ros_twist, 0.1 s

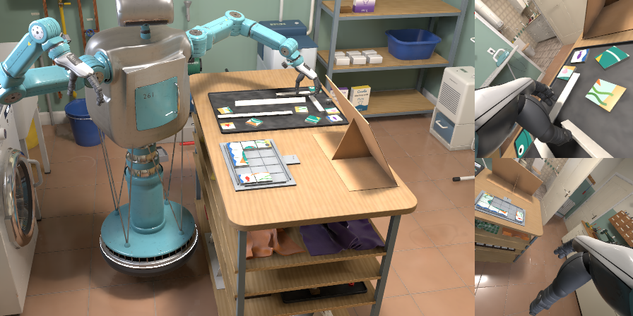R 361 -400 363, 0 0 -100, 92 38 0, 96, tips 15 -12 123, 21 106 124, 4 106 125. L 334 688 57, -2 -2 -100, -81 -58 3, 64, tips 16 -7 124, 24 -87 126, 6 -86 125. Base. Camera 1771 -1066 1050, -63 58 -52, 67 74 2

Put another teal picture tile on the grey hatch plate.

right_twist: {linear: {x: 0.000, y: 0.000, z: 0.000}, angular: {x: 0.00, y: 0.00, z: 0.00}}
right_gripper: {position: 0.096}
right_thumb: {thumb_x: 0.000, thumb_y: 0.000, thumb_z: 0.000}
right_index: {index_x: 0.000, index_y: 0.000, index_z: 0.000}
right_middle: {middle_x: 0.000, middle_y: 0.000, middle_z: 0.000}
left_twist: {linear: {x: -0.111, y: 0.248, z: -0.020}, angular: {x: -0.01, y: -0.06, z: 0.59}}
left_gripper: {position: 0.065}
left_thumb: {thumb_x: 0.000, thumb_y: 0.000, thumb_z: 0.000}
left_index: {index_x: 0.000, index_y: 0.000, index_z: 0.000}
left_middle: {middle_x: 0.000, middle_y: 0.000, middle_z: 0.000}
cmd_vel: {linear: {x: 0.000, y: 0.000}, angular: {z: 0.00}}
